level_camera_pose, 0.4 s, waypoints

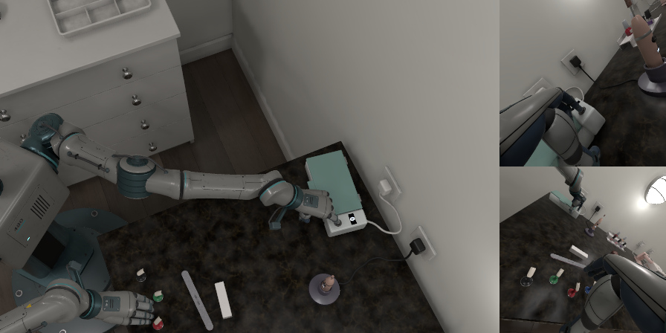R -287 1436 233, 0 100 0, 100 0 5, 93, tips 15 -10 122, 21 103 119, 4 105 123, -13 105 119, -28 102 98. L 218 1510 480, 25 97 -4, -96 26 12, 43, tips 15 -5 121, 16 -90 122, 7 -36 86, -8 -31 78, -18 -32 70. Camera 1571, 1 92 39, 100 -1 0
R428859308500600500600500505093t500500500i500500500m500500500r500500500l500500500 L554878370525597496404526512043t500500500i500500500m500500500r500500500l500500500

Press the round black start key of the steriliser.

L554880370525597495404526512043i499500500m500500499r500500499
